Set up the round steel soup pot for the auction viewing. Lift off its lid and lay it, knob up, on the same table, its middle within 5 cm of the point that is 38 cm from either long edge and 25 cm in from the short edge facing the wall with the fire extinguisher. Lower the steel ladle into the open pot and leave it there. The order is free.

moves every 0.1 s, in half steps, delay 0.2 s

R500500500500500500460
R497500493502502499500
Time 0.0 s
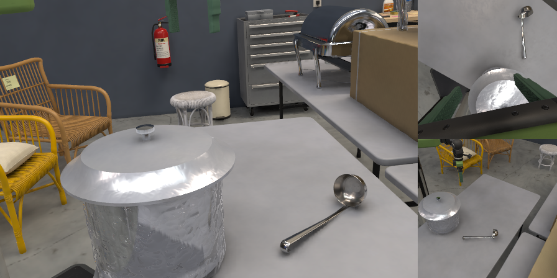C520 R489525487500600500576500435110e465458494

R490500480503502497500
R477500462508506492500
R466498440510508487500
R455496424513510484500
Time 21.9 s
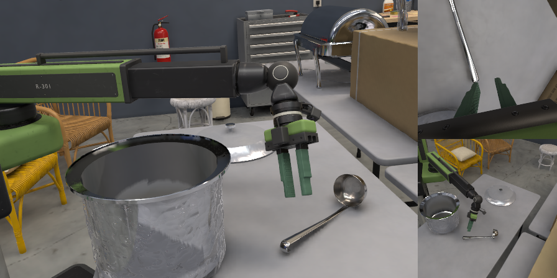C520 R539612447504586449567460438033e512553487

R501564502e502558499
R501550502e500554506
hold
hold
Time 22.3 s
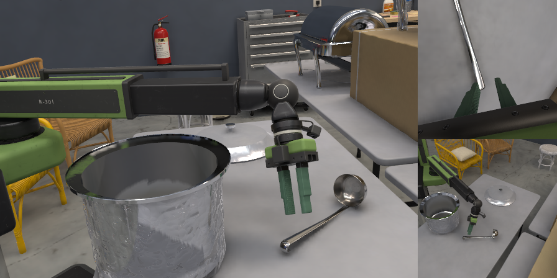C520 R538621447504586450567461437033e512563487

R500502500
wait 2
R500502500
R500512500e502512499
R500530500e502530499
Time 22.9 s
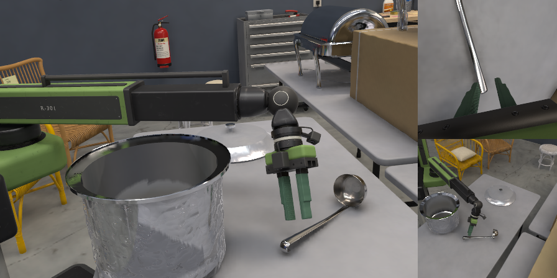C520 R539625447504586449567460438033e512567488

R500546500e501546497
R500556500e501554497
R500552500e502552499
R500538500e502538499
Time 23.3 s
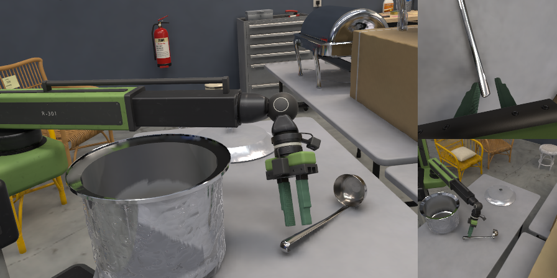C520 R539629447504586449567460438033e512571488

hold
hold
hold
hold
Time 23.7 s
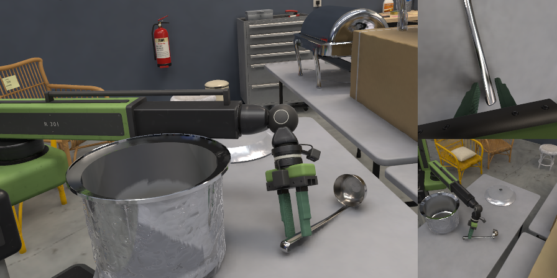C520 R539635447504586448567460438033e512578488

R500500500500500500476
hold
hold
hold
hold
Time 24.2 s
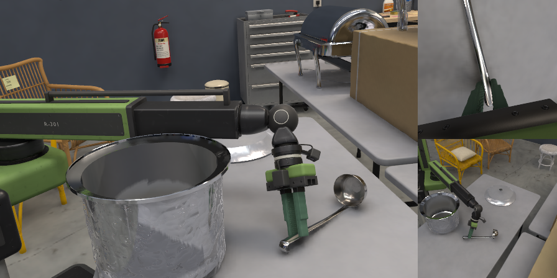C520 R539635447504586449567460438017e512578488

hold
R500502500501500502500
R501506497504500505500
R500508496507500506500
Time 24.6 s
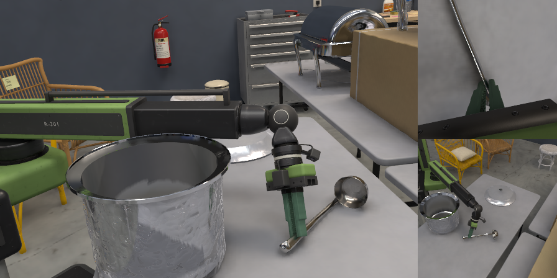C520 R539635447504586449567460438009e512578488

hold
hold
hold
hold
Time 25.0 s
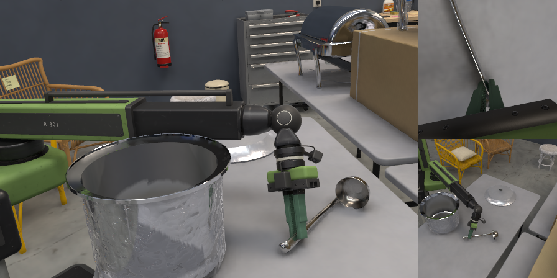C520 R539636446502587451568463437009e513578486

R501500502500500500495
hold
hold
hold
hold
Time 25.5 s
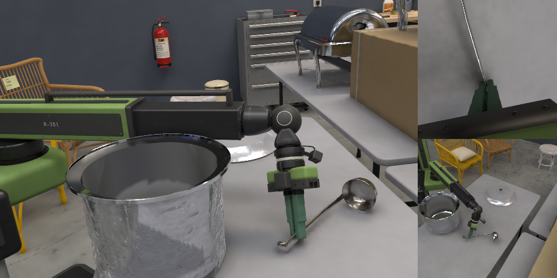C520 R539637446501587451568464437004e513578486

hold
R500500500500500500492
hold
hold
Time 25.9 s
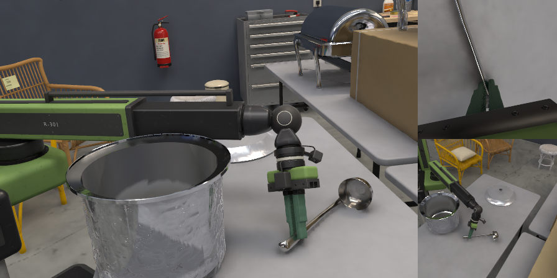C520 R539637446501587451569464437008e514578486

hold
hold
hold
hold
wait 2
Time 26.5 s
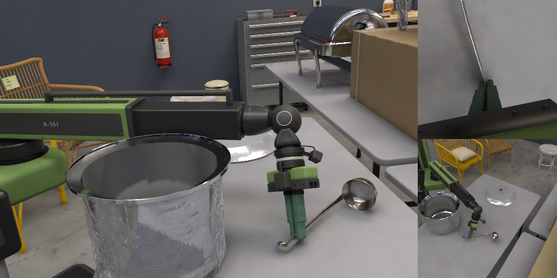C520 R539637446502587451568463437003e513578486

hold
R500498500
R500492500e500492500
R500484500e500484500
R500472500e500472500
R500462500e499462498
R500452500e498452501
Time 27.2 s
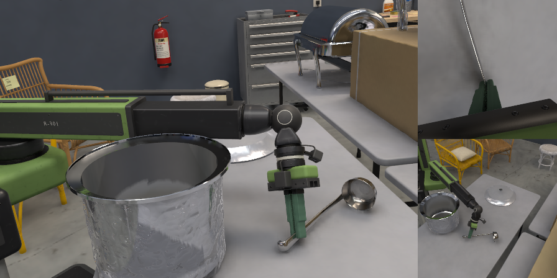C520 R539636446501587451569464437003e514577486

R500442500e499446503
R500434500e498442505
R501428502e499442507
R501430502e499442507
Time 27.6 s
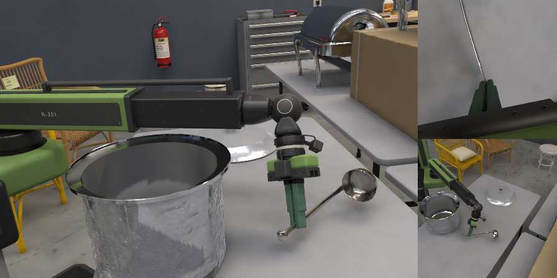C520 R539628446501587451569464437003e514570486

R500430500e500442504
R500434500506500498500e498442501
R500432500e498442501
R500432500e500442500
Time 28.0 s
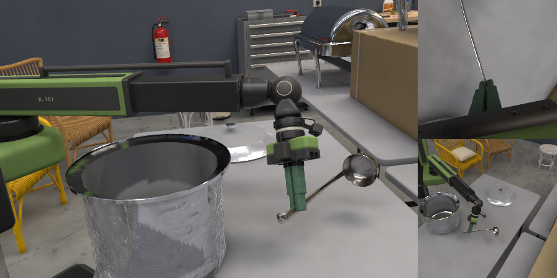C520 R539618446501586449569462438003e514560487

R500432500e501442502
R500432500e503442501
R500432500e503442501
R500432500e503442501
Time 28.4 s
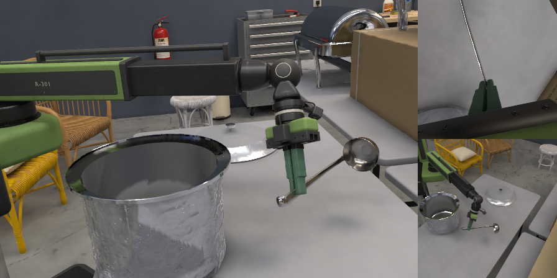C520 R539608446502586449568462438003e513550487

R500432500e503442501
R500432500e503442501
R500432500e503442501
R500432500e503442501
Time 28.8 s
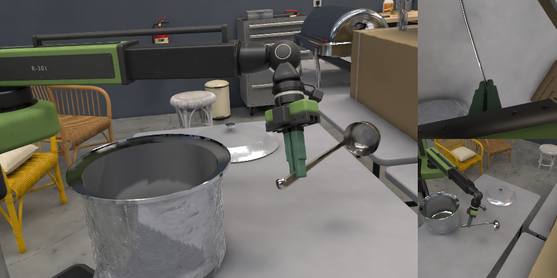C520 R539599446502586449568462438003e513540487

R500432500e503442501
R500434500e502442499
R501432502e503442501
R501432502e503442501
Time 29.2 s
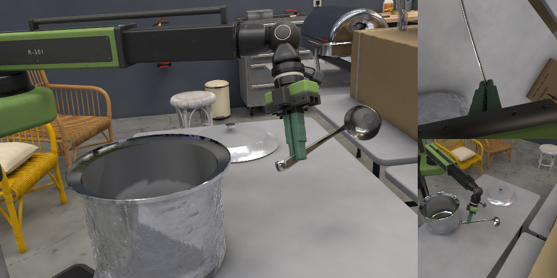C520 R538588446502586449568462438003e513530487

R501432502e503442501
R500434500e502442499
R500432500e502442499
R500432500e502442499
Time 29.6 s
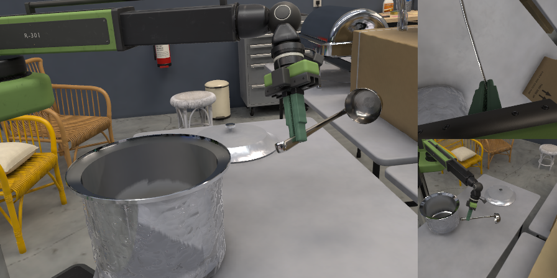C520 R539578446502586449568462438003e513520487

R500434500e503442501
R500438500e503442497
R500444500e503442492
R500454500e503452492
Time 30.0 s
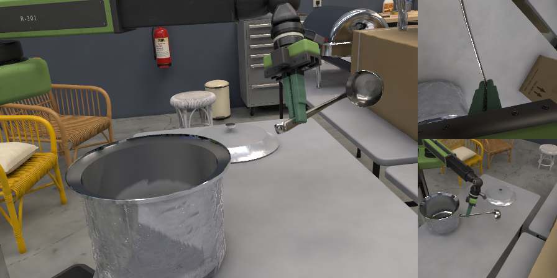C520 R538569446502586449568462438003e513510487

R500468500e502466495
R501482502
hold
hold
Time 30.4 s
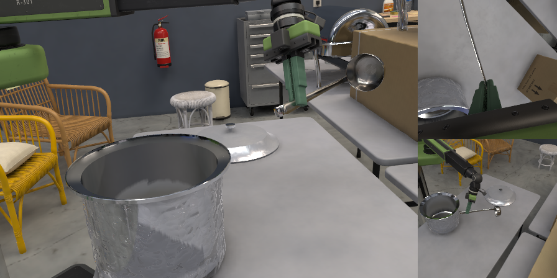C520 R538560446502587451568463437003e513501486

hold
R484496492496500502500
R464490482491500504500
R434482471486498508500
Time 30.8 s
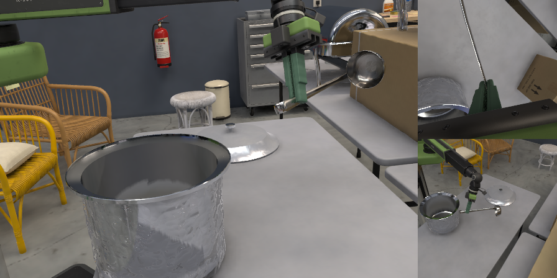C520 R539559446502587451568464437003e513500486

R411476464482498514500
R389470458477496518500
R375464455477498523500
R367460456476498525500
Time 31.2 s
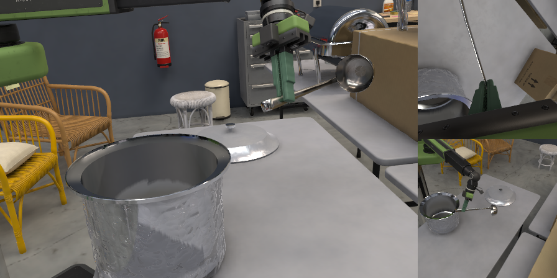C520 R530557442498584445571462440003e507500486

R363458458477500527500
R360454461477500529500
R360454466478502531500
R358452473481502532500
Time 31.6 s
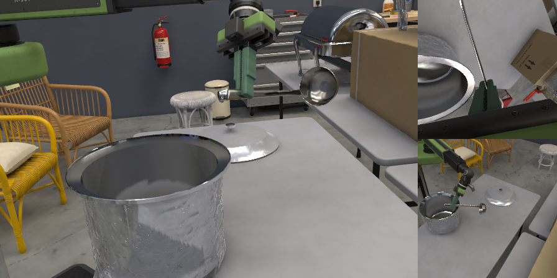C520 R511551436490576436576464446003e493500487

R357452475482504534500
R357450480484504535500
R357450484487506536500
R356448489487506536500
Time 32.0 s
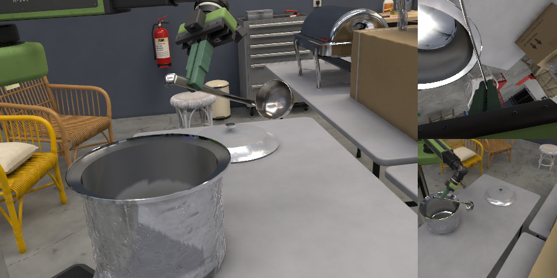C520 R485543430476563427582473450003e478500488

R361448493489508537500
R373452497491508534500
R389458499493508531500
R414468501497508523500
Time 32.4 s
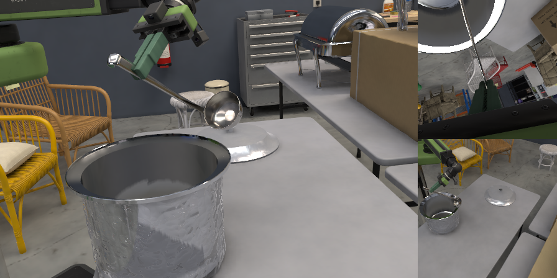C520 R462535428462551423585487449003e464500489

R440476501498506516500
R466486501
R486494502500502504500
hold
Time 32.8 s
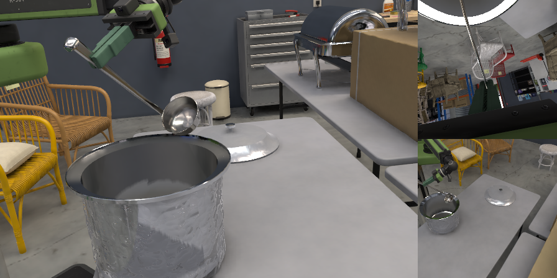C520 R446529428452542423584498446003e455500489

hold
R500502500
hold
R500504500e499508503
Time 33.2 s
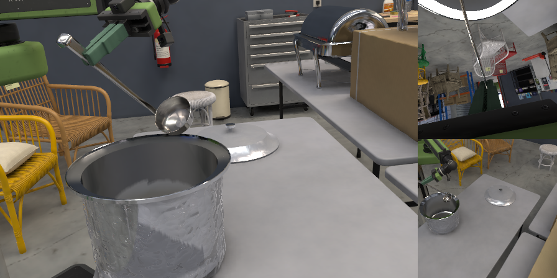C520 R444528429450541424584500446003e454500489

R500510500e501514502
R501520502e501524502
R501532502e501534502
R501544502e498544501
R500556500e497550499
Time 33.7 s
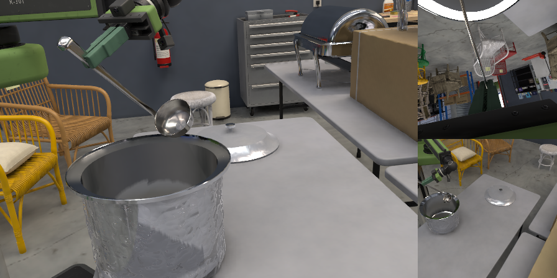C520 R444529429450541424584500446003e454501489

R500566500e497556497
R500570500e497558497
R500570500e497558499
R500568500e497558499
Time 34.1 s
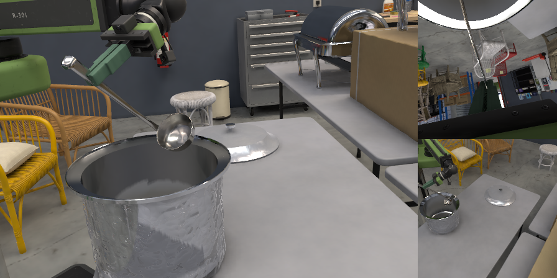C520 R444538429450541424584500446003e454509489

R500566500e497558499
R501564502e500558500
R501562502e500558500
R501566502e498558501
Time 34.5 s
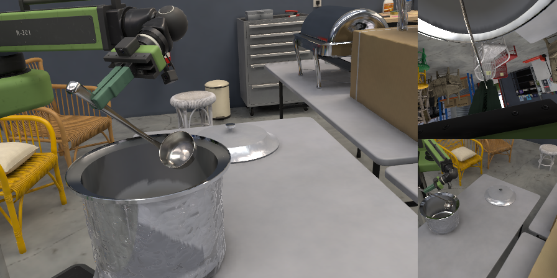C520 R444549428451542424584500446003e454519489

R500566500e497558499
R500566500e497558499
R500564500e497558499
R500564500e498558501
